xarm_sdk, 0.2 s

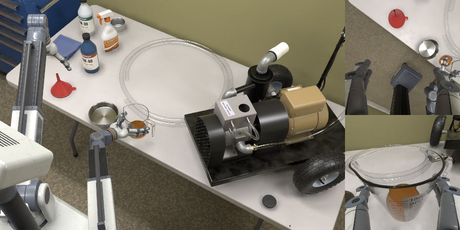R 689 162 87, 92 -18 -34, -19 -98 0, 126, tips 0 -75 146, 12 74 147, -12 74 147. L 580 515 356, 0 0 -100, 54 -84 0, 126, tips 0 75 145, 12 -74 147, -12 -74 147. Camera -203 -505 1554, 55 29 -79, 50 -86 4
right.set_servo_cartesian([689.0, 161.6, 86.7, -179.3, -69.9, -11.5])
right.set_gripper_position(850)
right.move_thumb(0.0, -75.0, 145.5)
right.move_index(11.5, 73.8, 146.7)
right.move_middle(-11.5, 73.8, 146.7)
left.set_servo_cartesian([580.4, 514.7, 355.8, 179.9, 0.2, 32.7])
left.set_gripper_position(850)
left.move_thumb(0.0, 75.1, 145.4)
left.move_index(11.5, -74.1, 146.5)
left.move_middle(-11.5, -74.1, 146.5)

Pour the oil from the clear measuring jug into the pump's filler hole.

right.set_servo_cartesian([688.5, 161.3, 87.0, -179.3, -70.0, -11.5])
right.move_thumb(0.0, -74.9, 145.6)
right.move_index(11.5, 73.6, 146.8)
right.move_middle(-11.5, 73.6, 146.8)
left.set_servo_cartesian([580.2, 514.7, 355.9, 179.9, 0.2, 32.7])
